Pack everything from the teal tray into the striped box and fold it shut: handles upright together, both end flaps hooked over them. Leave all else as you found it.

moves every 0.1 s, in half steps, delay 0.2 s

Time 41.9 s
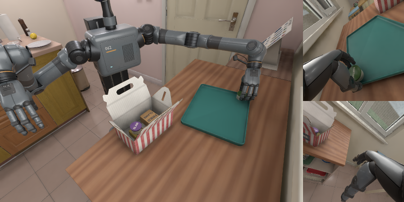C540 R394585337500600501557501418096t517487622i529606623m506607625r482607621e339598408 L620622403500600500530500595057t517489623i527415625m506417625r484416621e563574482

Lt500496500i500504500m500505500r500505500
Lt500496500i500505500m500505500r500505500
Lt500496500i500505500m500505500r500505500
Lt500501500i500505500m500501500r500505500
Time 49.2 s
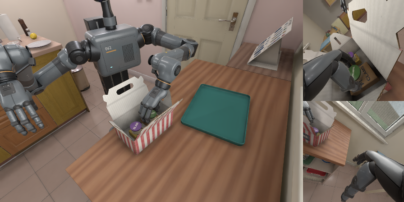C540 R393585337500600501557501418096t517487622i529606623m506607625r482607621e339599408 L496613362500600500572500569058t516491624i527416625m506416624r484416621e553577457

R522498533499474492500t500511501i499489501m500488500r501488500 L511420502500490500500
R527498540500468490500t500510501i499489500m500488500r501488500 L519414507502480500500
R529498542500466490500t500512500i499489500m500488500r501488500 L530416507502472500500
R529498542501466492500t500512500i499488500m500488500r501488500e501510508 L536428506502466502500
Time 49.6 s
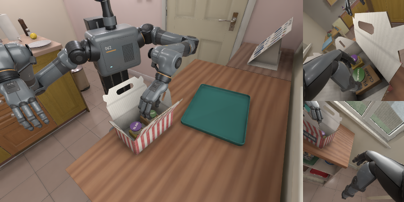C540 R397585342504600500568497427084t517496624i528596625m506598625r483597621e340602410 L498600362500600500568500573058t516491624i527416625m506416624r484416621e554570458

R529498542501466492500t500512500i499488500m500488500r501488500e490498514 L538434508502462502500
R528498544500466490500t500512500i499488500m500488500r501488500e496502511 L538436508504462499500
R528498544500464490500t500511500i499488500m500488500r501488500 L538436506504462499500
R529498542500464490500t500510500i499488500m500488500r501488500 L537440504502462500500
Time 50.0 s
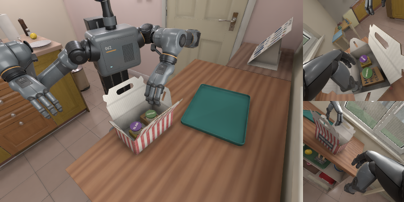C540 R404585351510599502584492446057t517509624i527582625m506583625r484583621e340604412 L505585364499600502547499588058t516491624i527416625m506416624r484416621e556562461

R529500540500466490500t500509500i499488500m500488500r501488500 L532448499502462500500
R529500540500466490500t500509500i499488500m500488500r501488500e502504502 L527454493502462500500
R529498542500466490500t500510500i499488500m500488500r501489500e493492505 L520464486502462500500
R529498542500466490500t500511500i499494500m500494500r501494500e496494501 L515472481502464498500
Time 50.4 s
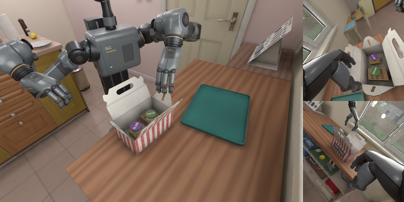C540 R410585360517598505594485470031t517521624i525568625m506569625r486568621e342607411 L513573364498600503520497598058t516491624i527416625m506416624r484416621e556555462

R529498540500466490500t500510500i500496500m500495500r500496500 L510480474504464497500
R532498535500466490500t500506498i500495498m500497499 L507486470502462500500e479472475
R538500530500464490500t500501500i500499500m500498500 L504488467502462500500
R539500528500464490500t500503499i500498499m500499499 L505488469502462500500
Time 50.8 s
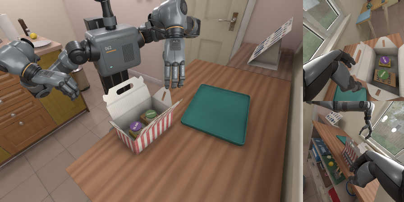C540 R417584369522597509598478495010t517533624i525559625m506560625r486560621e342607410 L516567360498600505493495600058t516491624i527416625m506416624r484416621e552549458

R543500525500466490500t501510498i500495499m500497499 L503490469502464500500
R546500520500466490500t500501500i500501500m500499500 L505490469502464498500
R549500516500466490500t500504499i500498500m500498500 L505490469502462498500
R551498512500466490500t499496502i500504501m500502501 L505490469502462500500
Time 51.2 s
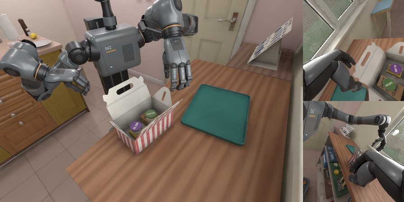C540 R426584375526595516594472521000t517539622i524555624m506557624r486559621e346607403 L516565353496600506465493593058t516491624i527416625m506416624r484416621e546545450

R553500511500466490500 L505498469502462500500
R554500509500466490500 L505514469502464500500
R556500509500466490500t500499500 L504548475500472500500
R556500509498466490500 L504578485500482498500e498526488
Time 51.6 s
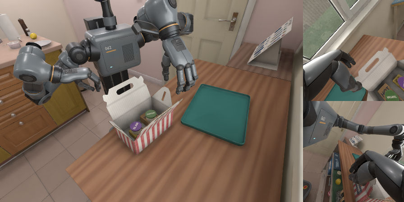C540 R437584378527593523583465544005t517536624i524558624m506558625r486559621e353605393 L517564346494600507440491579058t516491624i527416625m506416624r484416621e537543443

R557500511498466490500 L503580493
R552498509500468490500 L502558500500498500500
R540498507501474492500 L500532502
R527500505499482494500e531494478
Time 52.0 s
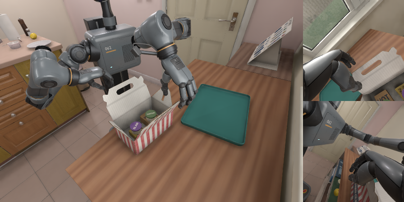C540 R449584380527592530566460563006t517536624i525558625m506558625r486559621e364603383 L518578343494600506431491572058t516491624i527416625m506416624r484416621e538549441

R513500504499490496500e512496490
hold
hold
hold
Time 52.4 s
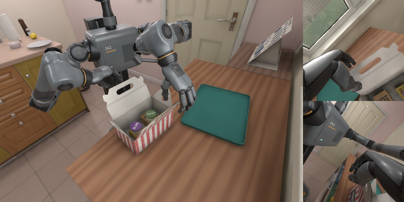C540 R454584380526591533557458570006t517536624i525558625m506558625r486559621e368602379 L518581343494600506431491572058t516491624i527416625m506416624r484416621e538549442

R512492486 L492494510503500504500t500497500i500503500m500503500r500503500
R524484472 L483488517508500509500t500495500i500505500m500505500r500505500
R534482464 L477484522512500510500
R540486461 L478484524512500512500t500495500i500505500m500505500r500505500
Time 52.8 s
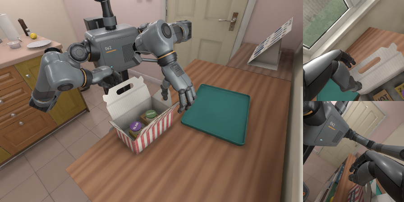C540 R456583378526591533557458570006t517536624i525558625m506558625r486559621e371601377 L516580345492599508431489572056t516490624i527417625m506417625r484417621e538549442

R542490458 L476484524512500512500i500502500m500501500
R543492456 L478486524514500512500t501489498i500506499m500503499
R543500456r500499499 L476488524515500514500t502482497i499510499m500505499
R544506458 L474492527512500512500r500504500
